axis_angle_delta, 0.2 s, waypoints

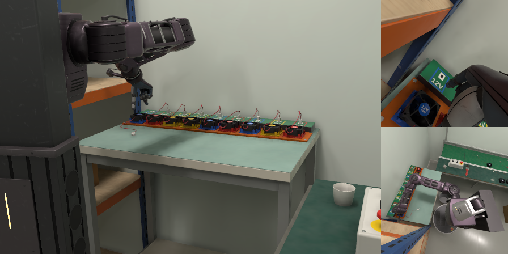R 572 -58 71, -1 0 -100, 98 -22 -1, 59, tips 13 -10 103, 13 86 105, 5 37 62, -8 34 55, -18 33 50. Base. Camera -884 -584 379, 94 22 -25, 22 -98 -3

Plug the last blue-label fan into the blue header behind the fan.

position: -2.8 -0.1 0.6; rotation: -0.24 0.00 -0.97 5.7; gripper: 4.3; thumb: 0.0 1.2 -0.3; index: 0.0 -1.2 -0.8; middle: 0.0 0.0 0.0; ring: 0.0 0.0 -0.1; little: 0.0 0.0 0.0
base: 0.0 0.0 0.0
